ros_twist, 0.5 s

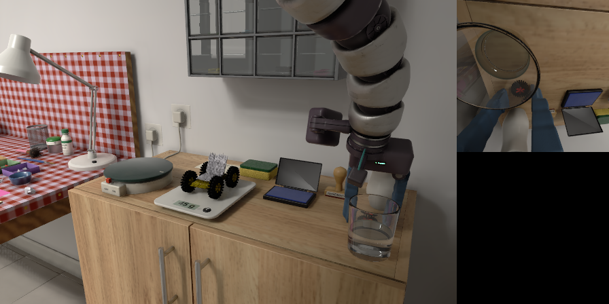R 702 -339 20, 33 12 -93, -20 98 6, 60. Camera 38 -436 343, 83 49 -29, 50 -86 -2

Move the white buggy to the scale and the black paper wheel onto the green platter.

twist: {linear: {x: 0.001, y: -0.005, z: -0.006}, angular: {x: 0.00, y: 0.00, z: 0.00}}
gripper: {position: 0.042}
